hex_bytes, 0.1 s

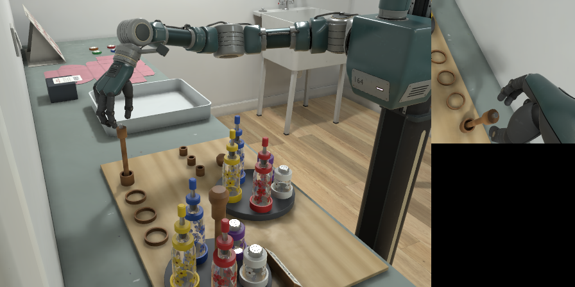R -244 413 919, 0 100 0, -50 0 -87, 44, tips 15 17 124, 24 76 126, 6 76 126, -10 41 66, -22 39 60. Base. Camera 621, 0 47 88, 100 0 0

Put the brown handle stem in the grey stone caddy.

8017FF8448008008008E98028157FD8007E08008007E0800800800800800800800800800800
